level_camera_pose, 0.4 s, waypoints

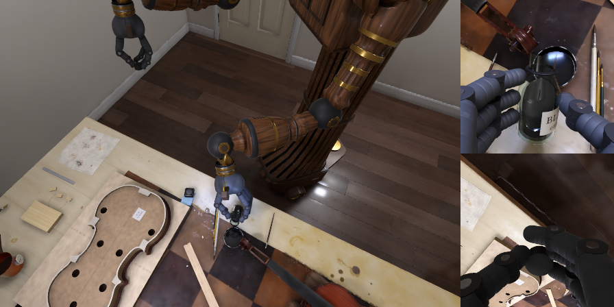R -310 543 688, -3 98 -21, 94 10 32, 15, tips 0 -16 145, 23 -3 142, 0 17 146, -23 16 146. L 18 769 245, 20 76 -62, -96 27 3, 34, tips 0 28 145, 23 -19 146, 0 -24 146, -23 -24 146. Camera 847, 0 85 52, 100 0 0
R423636422497598479594510532015t500500500i500500500m500500500r500500500 L505692311520576438404527503034t500500500i500500500m500500500r500500500

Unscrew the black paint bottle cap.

R423636422497598479594510533000t500515494m500490497r500483492 L505693311520576439404527503020t500470488i500515495m500517495r500514496
